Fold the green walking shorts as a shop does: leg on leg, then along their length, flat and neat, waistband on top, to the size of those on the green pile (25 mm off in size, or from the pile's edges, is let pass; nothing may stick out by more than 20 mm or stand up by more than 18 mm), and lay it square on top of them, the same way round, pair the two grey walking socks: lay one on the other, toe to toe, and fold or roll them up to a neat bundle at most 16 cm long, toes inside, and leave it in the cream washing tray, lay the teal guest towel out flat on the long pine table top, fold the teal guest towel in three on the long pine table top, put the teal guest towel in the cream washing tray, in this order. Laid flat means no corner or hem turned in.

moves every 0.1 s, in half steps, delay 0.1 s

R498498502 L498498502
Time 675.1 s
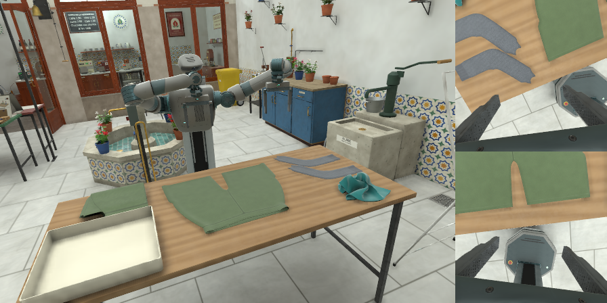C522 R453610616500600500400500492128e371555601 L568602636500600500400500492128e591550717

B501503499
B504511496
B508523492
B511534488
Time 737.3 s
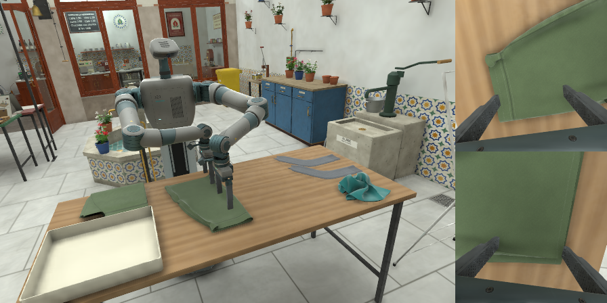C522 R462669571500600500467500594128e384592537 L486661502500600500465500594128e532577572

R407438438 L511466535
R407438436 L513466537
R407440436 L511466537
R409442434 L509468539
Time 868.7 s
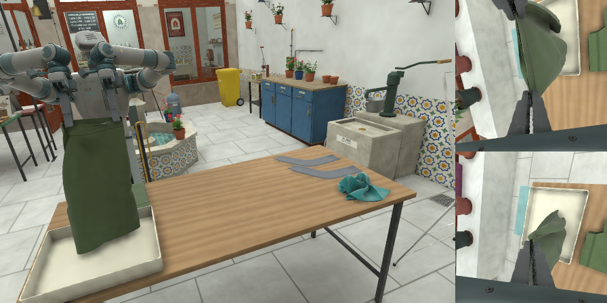C522 R358560473518587455469549582006e265510532 L394562487517587455469548582006e422518591

R493542513502500502500 L495542514502500500500
R488534523 L490536523
R483528531504500502500e490506495 L485530531504500500500e506510501
R481524534506500503500 L483528535506500501500
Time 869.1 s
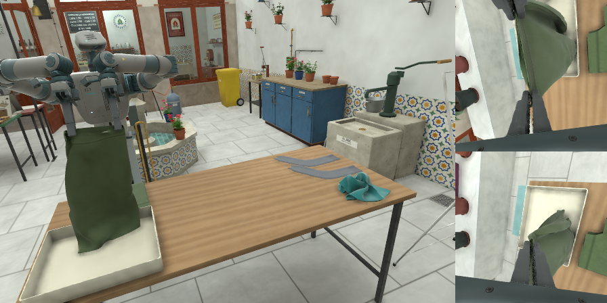C522 R357568474517588455469548582006e264513531 L393569487517588455469548582006e424522591

R479524534 L481526536506500503500
R479524534506500503500 L481526534506500503500
R479526534506500503500 L483528535506500503500
R481524534508500503500 L483528535508500503500
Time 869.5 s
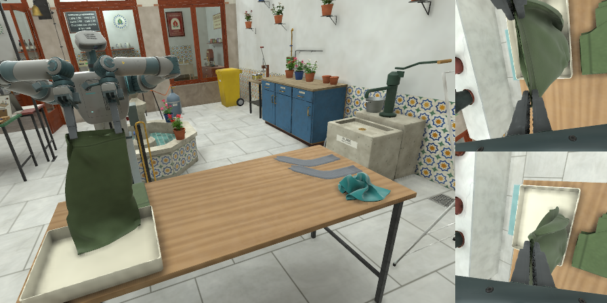C522 R354572479516589457468546583006e261513530 L391574492516589457468545583006e426523592

R481522538508500503500 L482526541508500503500
R478520542508500503500 L480522544510500503500
R476518546510500503500 L478520546510500503500
R476518548510500505500 L478518548510500503500
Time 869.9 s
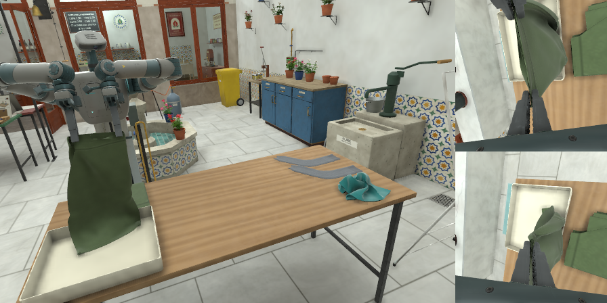C522 R352576484515591461467542585006e258514529 L388579498514591461468542585006e428525593

R475518550510502505500 L478520548510500503500
R475518550510502505500 L480520548510498503500
R476518548510500505500 L480520548512500503500e500500500
R476518548510500503500 L480520548512500503500e500500500
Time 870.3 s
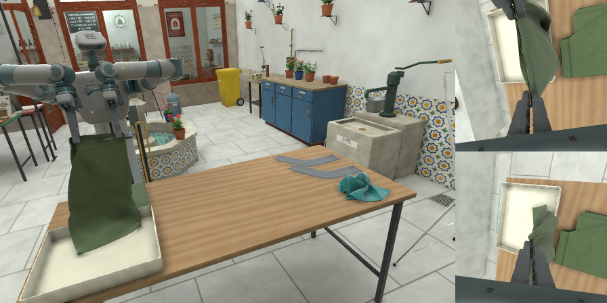C522 R348580491513593466467537587006e255515529 L384582505513593465467537587006e429526594

R476518548510500505500 L478518548512500503500e502504500
R475516550510500505500 L478518548510500503500e504510500
R475516550512500505500 L479518550510500503500e504510500
R475516552512500505500 L479518552512500503500
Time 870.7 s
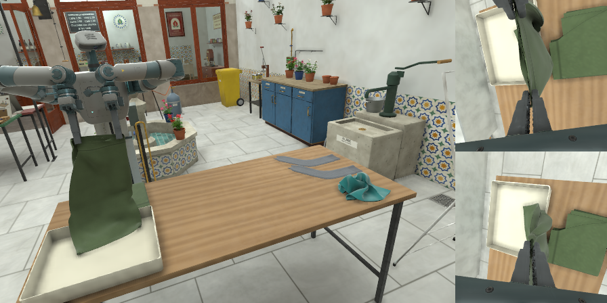C522 R345583498511595470466532589006e253515529 L381585512511595471466531589006e430526595

R477516554512500505500 L481518555512500503500
R477514552512500505500 L481516553512500503500
R483510539 L487510539
L492504523
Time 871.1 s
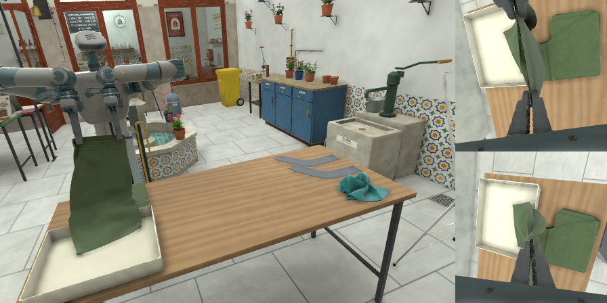C522 R342586506509597476465526590006e251516528 L378589519509597476466526590006e432527596

L497500512
hold
hold
hold
hold
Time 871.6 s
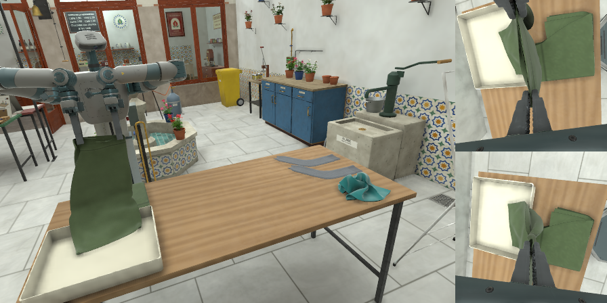C522 R341587509508597478465523591006e250516528 L377589522508597478466524591006e432528596

hold
R492502519502500502500 L494504520504498500500
R485508535506500503500e496500500 L487508535508498503500
R480512548510500503500 L482514549510500503500
R477514552510500503500 L479514552512500503500
R477514554512502505490 L479514554512500503500
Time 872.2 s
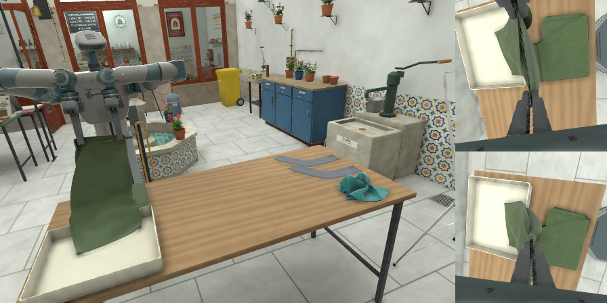C522 R339588512508598480465521591006e249516528 L376591525507598480465521591006e433528597

R477514554512500505500 L479514554512500503500
R477512552512500505500 L481514553512500503500
R479512552512500505500 L483512553512500503500
R479510552512500505500 L483510553512500503500e504504502
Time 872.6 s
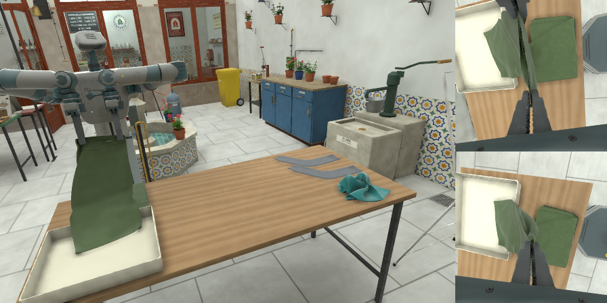C522 R336591520506599486465515592005e247517528 L372593533505599486465515592006e434530597

R479510552512500505500 L483510553512500503500e502500502
R479508550512500505500 L481510551514500503500e504504502
R477508550512500505500 L481510551514500503500
R477508550512500505500 L481508551514500505500
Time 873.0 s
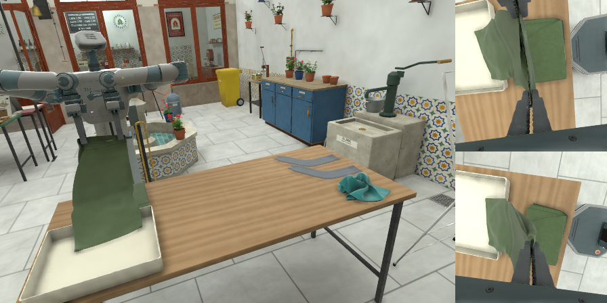C522 R334593527504600491465510593005e246518528 L370595540503600491464510593006e435530598

R477508550512500505500 L481510551512500503500
R479508550512500505500e500506498 L481510551512500503500
R479508550513500507500e500504498 L483510551512500503500
R479508550513500507500 L483508551512500503500
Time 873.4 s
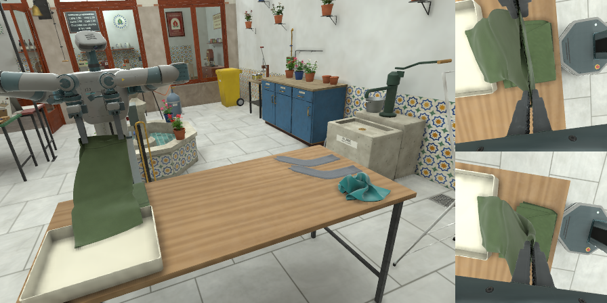C522 R330595535502600497464503593005e245519527 L367597548501600498464502593006e436532598

R479508550512500505500 L483508551512500503500
R480506548510500505500 L484506549512500503500
R480504546510500505500 L484506547512500503500
R480502546510500505500 L484504547510500503500
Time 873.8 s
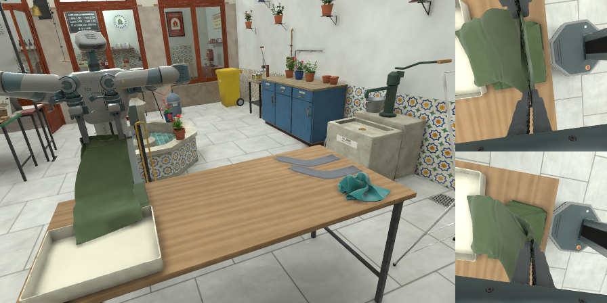C522 R328597542499600503465497593005e245519527 L364599555499600503464496593006e436533599

R482502545510500505500 L484504545510500503500
R482502545510500505500 L486502545510500503500
R482502545510500505500 L486502545510500503500
R482502545 L486502545
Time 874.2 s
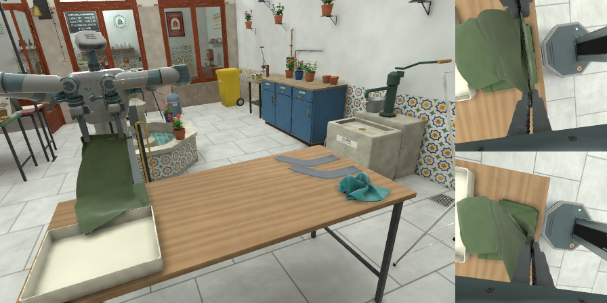C522 R325597549497600508465492593005e245520527 L361600562497600508464491593006e437534599

R482502543508500503500 L484502545508500503500e502500502
R480502544510500503500 L484502545508500501500
R480502542510500505500e498500500 L484502545510500503500
R480502542510498505500e502500500 L484502545510500501500
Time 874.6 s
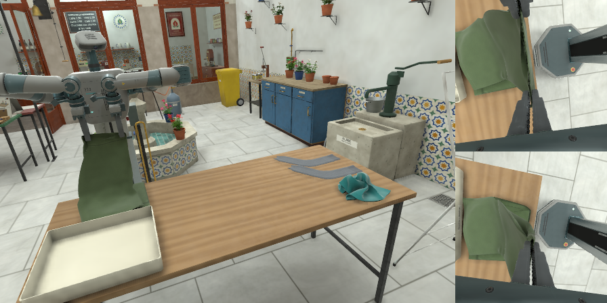C522 R323598555496599512465487593005e244521527 L359601568495599512464487593006e438534600

R482502543508500505500 L484502545510502503500
R482502545510500505500 L486502543510502503500
R482502543 L486502543
R485500531 L489502533506500501500
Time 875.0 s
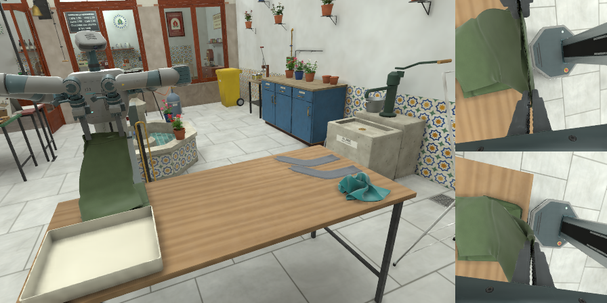C522 R320599562494599516465483592005e244521527 L357601575493598516465482592006e438535600

R490498519504500502500
L497498510
hold
hold
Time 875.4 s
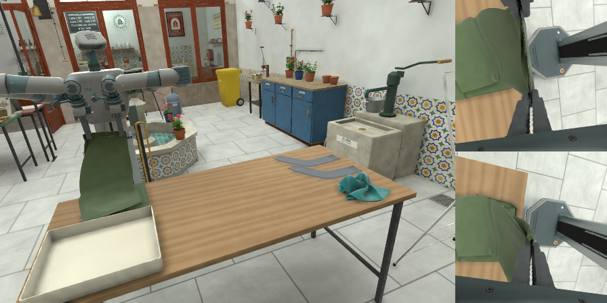C522 R319599565493598518466480592005e244521527 L355602578493598518465480591006e438536600

hold
hold
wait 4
R495498510502498502500 L499498512502500500500
R492498517504498502500 L496498518504500500500
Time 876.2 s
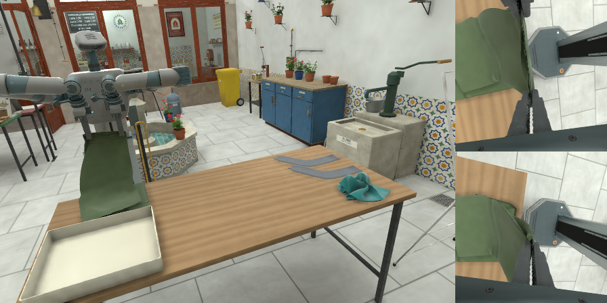C522 R319599565493598519466480592005e244521527 L355602578493598519465480591006e438536600

R492498523 L496500524506500501500
R492498525504500502500 L494500526506502501500
R492498525506500503500 L494500528506502501500
R490500525 L494500528
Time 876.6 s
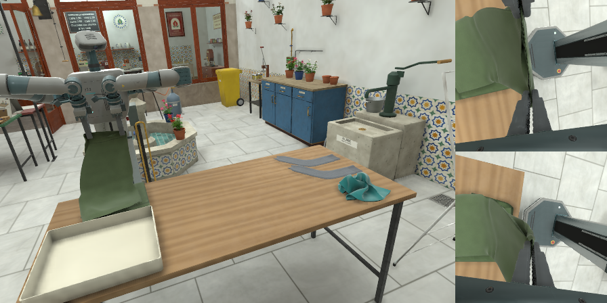C522 R318600568492598520465478591005e244521527 L355602581492597521465477591006e438536600

R490500527506500503500 L494500528504500500500
R492500525506500503500 L496500526506500501500
R498502524 L502500524
R506504519 L510500521
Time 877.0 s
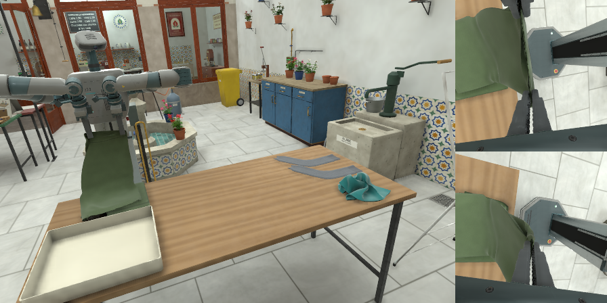C522 R317600572492597523466475591005e245522527 L354602585491597523465475590006e438537600

R513506517 L516502520
R517508516502500502500 L518502520502500500500
R517510516 L518502520
R517510514 L518502520
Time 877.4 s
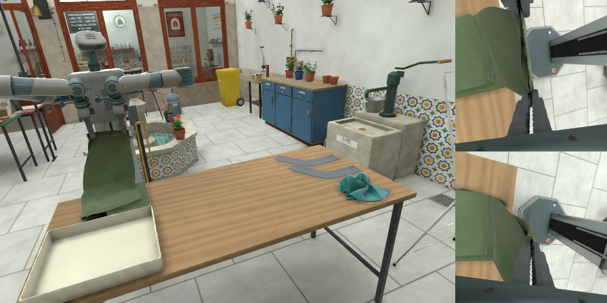C522 R319601574491597524466474590005e247523526 L356603587490597524465474590006e440538602

R517510514502498502500 L519502518502502500500
R517508514 L519502518
R517508516 L519502518
R519506516502500500500 L521502518502500498500
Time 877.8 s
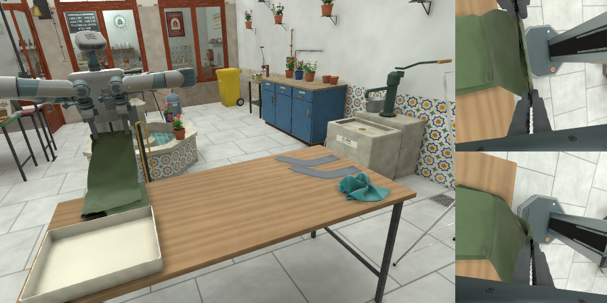C522 R322603576490596525466474590005e252524526 L358604589490596524466474590006e443539605

R519506518 L521502518
R517504516 L519502516
R511502511 L513500511
hold
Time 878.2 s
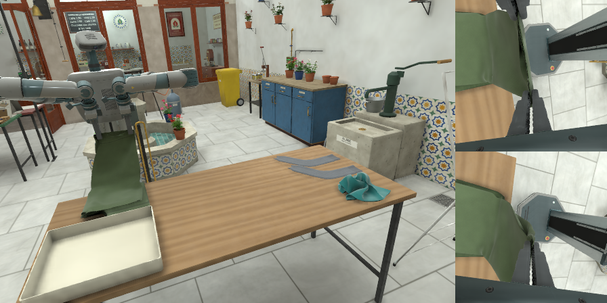C522 R326604578491596525466473590005e256525526 L362605592490596525465473590006e445539608

L503498506
R498498504
hold
hold
R498508500e504502500 L500506500
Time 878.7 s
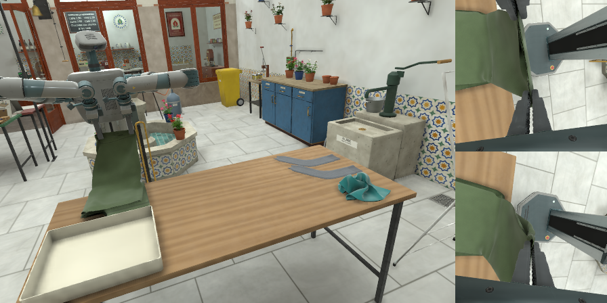C522 R326604578491596525466473590005e257525526 L362605592490596525465473590006e446540609

R498518496 L502516496
R501526494 L503524494
R501530492 L505528494
R501530492 L505530492
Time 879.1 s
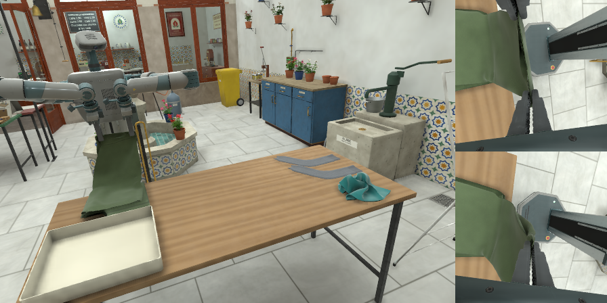C522 R327607578491596526466473590005e257526526 L363607591490596525465473590006e446541609

R501530492 L505530492e500518498
R501530494 L505530492e500518498
R501528490 L505528492e502514500
R506522482 L508520483
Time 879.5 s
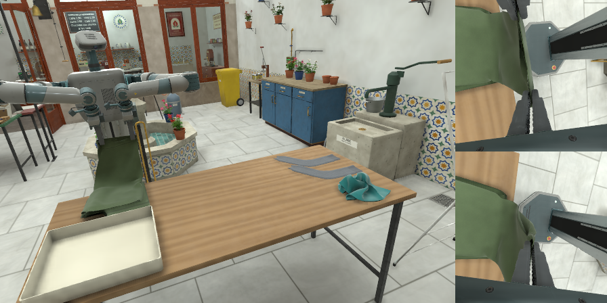C522 R327612576491596526466473590005e258530525 L364612590490596525465473590006e447544609

R511514471 L513512471
R513504461 L515502461
R514502457 L518500457
R514502455 L518500457
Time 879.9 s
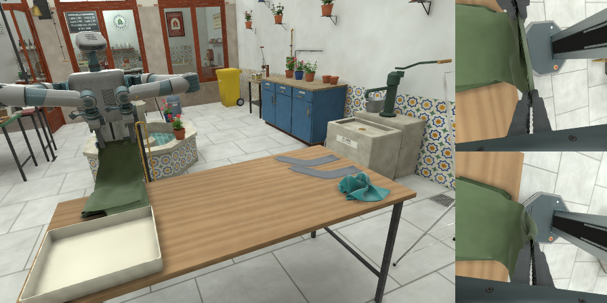C522 R329615571491596526466473590005e258532525 L366615585490596525465473590006e446546609

R514502455 L518500457
R516500455e504504498 L518500455
R516500457e506504499 L518502455
R516504455e508506499 L518504455
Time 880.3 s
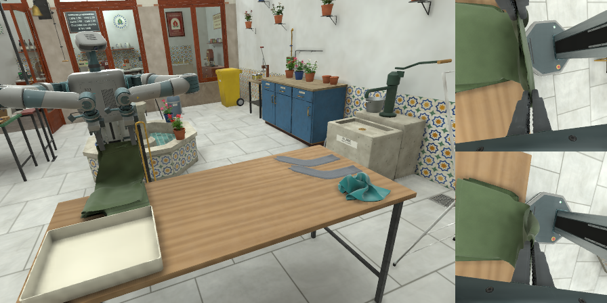C522 R332615564491596526466473590005e258534525 L368615578490596525465473590006e446546608

R516510455e510512499 L518510455
R516512453e512514499 L518512455502500500500
R516514455 L518514455
R516514455502500502500 L518514455
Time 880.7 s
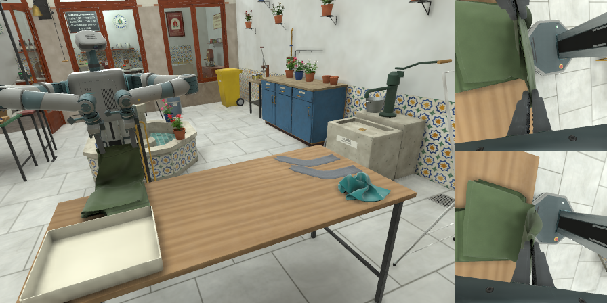C522 R335617557491596526466473590005e259535524 L371617571490596526465472590006e445547606

R516514455 L518514455
R516514453 L518514453
R516514453 L518514453
R516514453 L518514455500502500500
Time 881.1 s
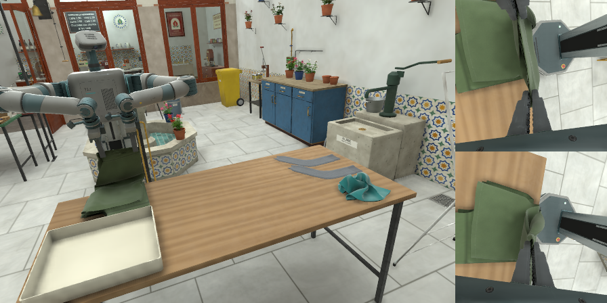C522 R338619549490596527466471590005e262537524 L374620563490596527465472589006e443549604

R516516455 L518516455
R514518459 L518518459502502500500
R511522461 L515522463
R511524465502500500500 L513524467
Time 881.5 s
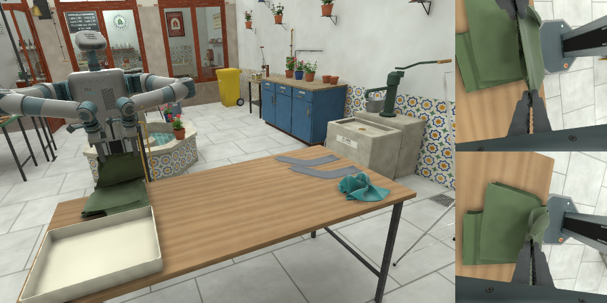C522 R341622543490596527466471590005e264540524 L377622557489596527466471589006e441551602

R509524467 L511526469
R506518476 L508518479
L505510488
hold
